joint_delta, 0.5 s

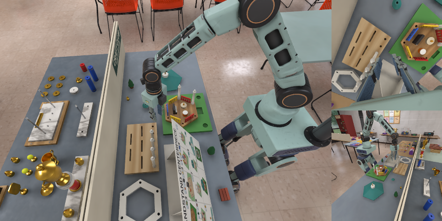R joints 22 35 13 98 -10 48 41, 529 -111 955, 0 0 -100, -71 -70 0, 35. Torso joints 391. Base. Camera 539 366 1659, -6 -57 -82, -99 14 -2

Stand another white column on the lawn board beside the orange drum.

R418538479439511517630500
